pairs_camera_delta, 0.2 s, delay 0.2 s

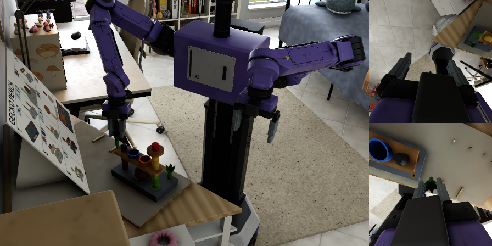R -253 39 1463, -7 91 42, -99 -12 10, 31. L 197 24 1119, -2 81 58, -86 -31 41, 94. Base. Camera 1006, 3 -83 -56

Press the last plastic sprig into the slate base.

R: position x=+63 y=+28 z=-5 rotation rx=-0.4 ry=-0.1 rz=-0.8 grip=-1 | L: position x=+0 y=+1 z=+0 | base forward=+0 left=+0 turn_left=+0.0
